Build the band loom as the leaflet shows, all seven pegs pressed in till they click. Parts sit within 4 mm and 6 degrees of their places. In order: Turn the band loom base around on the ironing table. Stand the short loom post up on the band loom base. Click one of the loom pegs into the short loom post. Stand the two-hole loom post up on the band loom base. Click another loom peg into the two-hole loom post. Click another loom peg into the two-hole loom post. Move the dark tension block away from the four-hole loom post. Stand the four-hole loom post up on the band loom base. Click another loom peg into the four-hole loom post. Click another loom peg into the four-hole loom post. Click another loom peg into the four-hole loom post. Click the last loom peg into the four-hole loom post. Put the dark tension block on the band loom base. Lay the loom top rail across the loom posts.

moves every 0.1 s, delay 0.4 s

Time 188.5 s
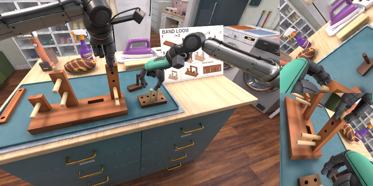C540 R510574355494600500411494544031t515524624i523569625m506570625r490540566l479539560e598541291 L472553359500600500526500403014t514469624i523440625m506440625r490457556l478458551e407519288 E496533

R500500501
hold
hold
R500503500t500504500i500495500m500495500
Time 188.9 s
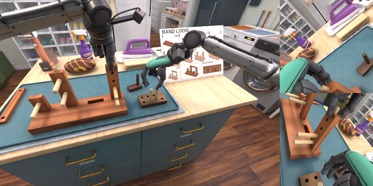C540 R511574356493600493412497548031t515524624i523569625m506570625r490540566l479539560e596541293 L472553359501600500526500403014t514469624i523440625m506440625r490457556l478458551e407519288 E496533

R500507500501500500500
R500511500t500504500i500495500m500495500
R500513500t500504500i500495500m500495500e503502498
R500514500500501500500i500495500m500495500
R500511500t500504500i500495500m500495500
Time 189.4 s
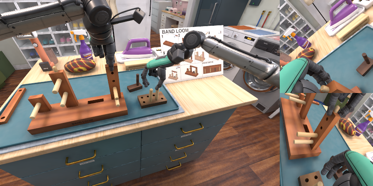C540 R511575356493600494412497548027t515525624i523567625m506568625r490540566l479539560e596542293 L472553359501600500526500403014t514469624i523440625m506440625r490457556l478458551e407519288 E496533

R500508500t500504500i500495500m500495500
R500504500i500495500m500495500
Rt499504500i500494500m500495500
R500500500t499499500i500494500m500495500
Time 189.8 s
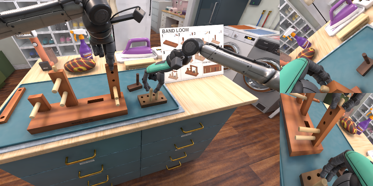C540 R511580356493600495413497548016t515530624i523561626m506561625r490540566l479539560e597542292 L472552358500600500526500403014t514469624i523440625m506440625r490457556l478458551e407519287 E496533

Rt500505499i500498499m500498499 Lt502479493i498515494
Rt501514495i499495497m500495496r500501498l500501498
R500499500t503524492i498493496m499493495r500500497l501500497
R500497500t503523491i498491496m499491495
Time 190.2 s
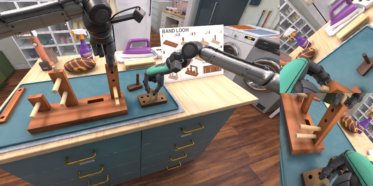C540 R511582356493600495413496549009t515532625i524556626m506556626r490540566l479539560e597543292 L472552358500600500526500403014t514469624i523440625m506440625r490457556l478458551e407519288 E496533

R499492500501499500500t502521492i497490496m499489495r500500497l501500497
R498489499502499500500i497489496r500500497
R496488496506497499500l500500498
R493489494510495498500i498488495r500500497l500500498
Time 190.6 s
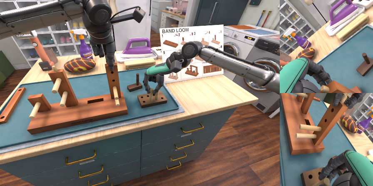C540 R511581356493600495413497549006t516535624i524555625m506556625r490540564l479539558e597543292 L472552358500600500526500403014t514470625i523441625m506440625r490457556l478458551e407519287 E496533

R488490490515493497500
R485492487520491496500r500501497l500501498
R483494485523489496500
R482496484524488496500e506497495
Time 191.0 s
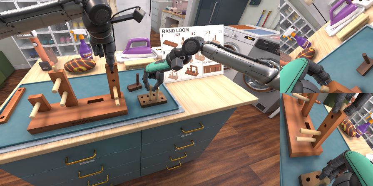C540 R510577355494600501411494545005t516536623i523556626m505556625r490540561l479539555e597542291 L472552358500600500526500403014t514470625i523441625m506440625r490457556l478458551e407519287 E496533

R482497484525488496500i497490496m500488494r499501498l500501498
R483497485525488495500
R483498485524488495500
R483498486525488496500t501519493r500502499l500501499
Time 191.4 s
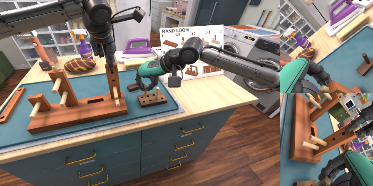C540 R504574351497595531405488529004t516536623i524554625m505556625r490541558l479540553e600541290 L472552358500600500526500403014t514470625i523441625m506440625r490457556l478458551e407519288 E496533

R483499486525488496500
R484499486525488496500
R484499486525489496500
R484499487525489495500
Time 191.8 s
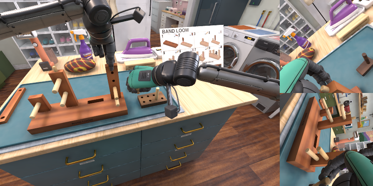C540 R496572345495577563401488506004t516536623i524555625m505556625r490541556l478541551e601542288 L472552358501600500526500403014t514470625i523441625m506440625r490457556l478458551e407519288 E496533

R483500488525488495500
R483501490525488496500
R485501494523489496500
R487501497519491496500
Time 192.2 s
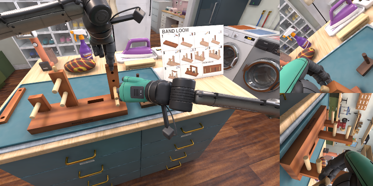C540 R488570340485549586401496485004t516536624i524555625m505556625r490543556l478542551e601547287 L472552358500600500526500403014t514470625i523441625m506440625r490457556l478458551e407519288 E496533

R490502498514494498500
R493501499509496499500
R497500500505497499500
R499500501
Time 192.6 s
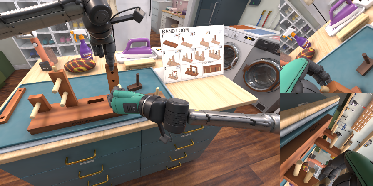C540 R481570336472518594405511470004t516536624i524555625m505556625r490543556l478542551e600554287 L472552358500600500526500403014t514470625i523441625m506440625r490457556l478458551e407519288 E496533

R500500501501500500500
hold
hold
hold
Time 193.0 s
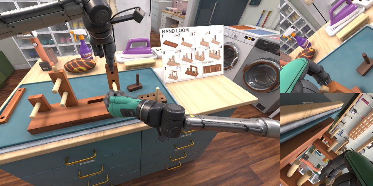C540 R478570336467507594408517466004t516536624i524555625m505556625r490543556l478542551e599557286 L472552358500600500526500403014t514470625i523441625m506440625r490457556l478458551e407519288 E496533

R499500502501501500500
R498500503e497500502
R498500503501501501500e498500502
R499499503501501501500e498502501
R499500503e498502501
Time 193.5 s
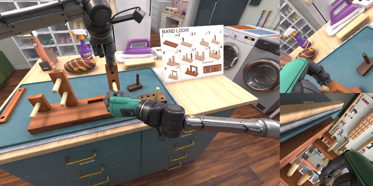C540 R478570336467507594408517466004t516536624i524555625m505556625r490543556l478542551e599557286 L472552358500600500526500403014t514470625i523441625m506440625r490457556l478458551e407519288 E496533

R499499504501500500500
R498500505
R498500505
R499500503
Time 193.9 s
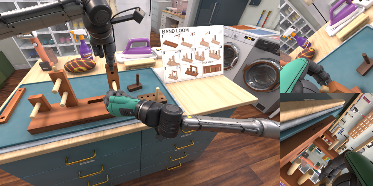C540 R477570337468505595407517468004t516536624i524555625m505556625r490543556l478542551e598557287 L472552358501600500526500403014t514470625i523441625m506440625r490457556l478458551e407519288 E496533

hold
hold
R500499503 L500501499
R500499505
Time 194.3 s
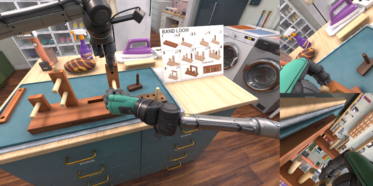C540 R477570339468504595407517468004t516536624i524555625m505556625r490543556l478542551e597558288 L472552359500600500526500403014t514470624i523441625m506440625r490457556l478458551e407519288 E496533

R499500507 L500501499
R499500509500500500500t500518493i497489495 L501501498
R500500509
R500500509500500500500 L501502497
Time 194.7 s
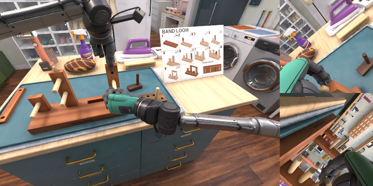C540 R477569340468504595407517468004t516536624i524555625m505556625r490543556l478542551e597558288 L472552358500600500526500403014t514470624i523440625m506440625r490457556l478458551e407519288 E496533

hold
hold
hold
R500500504t500510497i498495498m500494497 L501501500t503470488i497522490m500517492
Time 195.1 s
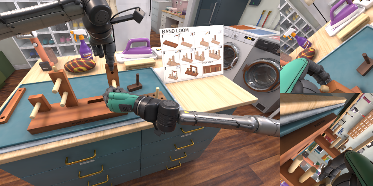C540 R476569341467504594407517467004t516536623i524554625m505556625r490543556l478542551e596557288 L472552358500600501526500404014t514469624i523439625m506439626r490457556l478458551e407519288 E496533

R500500501t500501500i500500501m500499500 L500501501t505462481i496526487m499521489
R500501500t500499500i500501500m500501500 L500500501i497526487
R500500500t500498500i500501500m500502500 L500500501500500500500t505460479i497526487
R501500497t500498500i500501499m500502500 L501500500t504459479
R503500492t500498500i500502500m500503500 Li495525488
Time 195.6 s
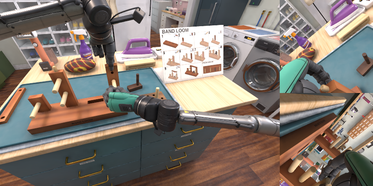C540 R476569341467504594407517467005t515535624i524554625m505556625r490543556l478542551e596557288 L472552359500600500526500404014t514468624i522439625m507439626r490457556l478458551e407519288 E496533

R505500486t500491500i500511500m500510500r500499504l500499503
R507499485t500490500i500513500m501510500
R509498489499502500500t500493500r500498507l501498506
R512498496498503499500l500499503
